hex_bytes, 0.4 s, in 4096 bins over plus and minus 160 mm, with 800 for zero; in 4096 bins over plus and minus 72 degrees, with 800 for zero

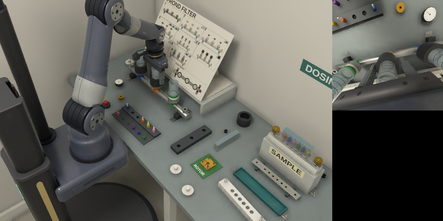R -49 991 1202, 0 100 0, -65 0 76, 66. Base. Camera 1892, 0 70 71, 100 1 0

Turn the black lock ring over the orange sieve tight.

7FF7FF80680380380D8DC800800800
